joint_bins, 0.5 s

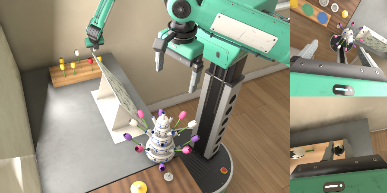R joints 65 97 -117 99 51 -58 136, 233 -747 921, -19 -46 -87, -94 33 3, 26. L joints 117 40 -89 100 -67 103 -117, 542 177 1419, 1 -1 -100, 0 -100 1, 110. Torso joints 830. Base. Camera 980 517 1862, -50 -52 -69, -73 68 2

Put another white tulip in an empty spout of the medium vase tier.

146 152 135 169 124 97 110 56 127 128 128 128 128 128 128 255 129 128 128 128
